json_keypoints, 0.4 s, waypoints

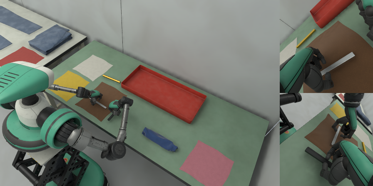R 439 -173 25, 1 0 -100, -5 100 -1, 3, tips 19 33 107, 18 57 108, 6 45 63, -10 43 56, -22 42 51. L 449 3 15, 0 -2 -100, -100 1 0, 15, tips 17 -26 107, 17 -68 108, 6 -44 74, -10 -40 66, -22 -39 59. Base. Camera -198 -805 1274, 55 36 -76, 58 -82 3
{"right": {"points": [438.4, -172.8, 145.4, 439.8, -185.0, 25.5, 438.5, -161.8, 25.4], "thumb": [19.0, 32.8, 107.2], "index": [18.3, 57.4, 108.3], "middle": [6.4, 44.7, 62.6], "ring": [-9.8, 43.4, 56.2], "little": [-22.2, 42.3, 50.7]}, "left": {"points": [449.2, 5.2, 135.1, 431.3, 3.6, 15.1, 466.7, 3.2, 15.1], "thumb": [17.3, -25.6, 106.8], "index": [17.4, -68.4, 108.0], "middle": [6.3, -43.6, 73.8], "ring": [-9.8, -40.1, 66.2], "little": [-21.6, -38.7, 59.3]}, "base": [0.0, 0.0, 0.000]}

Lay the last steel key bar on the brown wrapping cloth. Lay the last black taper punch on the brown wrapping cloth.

{"right": {"points": [438.8, -168.1, 151.9, 438.6, -179.5, 32.1, 438.9, -159.5, 31.8], "thumb": [19.6, 43.1, 101.9], "index": [20.2, 47.6, 102.4], "middle": [6.4, 44.7, 62.5], "ring": [-9.9, 43.5, 56.2], "little": [-21.9, 42.4, 50.6]}, "left": {"points": [464.1, 15.2, 154.5, 447.7, 13.6, 34.3, 482.9, 13.5, 34.7], "thumb": [17.8, -25.3, 106.8], "index": [17.8, -68.4, 108.2], "middle": [6.3, -43.4, 73.1], "ring": [-9.8, -40.2, 65.9], "little": [-21.3, -38.7, 59.4]}, "base": [-0.1, -0.2, 0.000]}
